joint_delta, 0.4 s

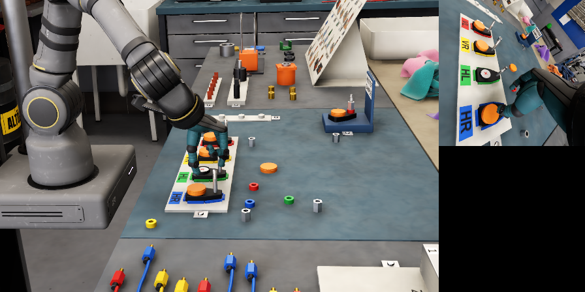R joints 1 11 -43 114 50 66 -111, 394 -150 61, -1 0 -100, 73 68 0, 28, tips 13 11 104, 13 67 105, 5 36 62. Torso joints 471. Base. Camera 504 -1091 469, -9 93 -37, 100 8 -4

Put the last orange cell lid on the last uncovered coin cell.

R361491577497518283773501t500500500i500501500m500500500 B500500500
